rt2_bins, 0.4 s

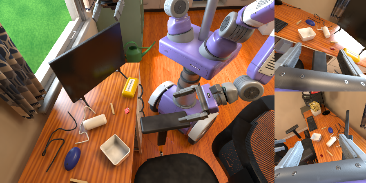R 469 -198 427, 76 51 -40, 50 -86 -14, 94. L 483 236 233, 68 -60 -42, -61 -78 14, 94. Camera 805 412 742, -39 -51 -76, -75 66 -6

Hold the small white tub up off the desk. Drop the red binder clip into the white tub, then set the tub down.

0 167 180 93 134 141 109 0 168 118 111 136 147 154 0
